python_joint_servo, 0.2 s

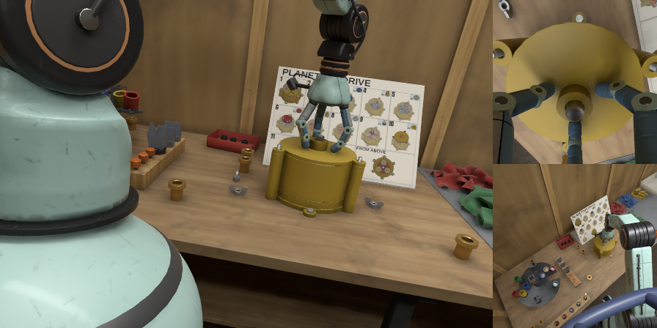R joints 35 34 92 7 48 17, 429 -308 134, 0 1 -100, 56 -83 -1, 56, tips 0 -36 147, 31 18 147, -31 18 147. Torso joints 268. Base. Camera -334 -211 342, 93 7 -35, 12 -99 12
arm.servo_j([0.608, 0.590, 1.609, 0.117, 0.833, 0.293])
arm.gripper.move(0.056)
arm.move_thumb(0.000, -0.036, 0.147)
arm.move_index(0.031, 0.018, 0.147)
arm.move_middle(-0.031, 0.018, 0.147)
torso.move(0.268)
base.move(0.000, 0.000, 0.000)

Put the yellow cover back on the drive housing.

arm.servo_j([0.610, 0.569, 1.603, 0.115, 0.861, 0.294])
arm.move_thumb(0.000, -0.035, 0.147)
arm.move_index(0.030, 0.018, 0.147)
arm.move_middle(-0.033, 0.019, 0.147)
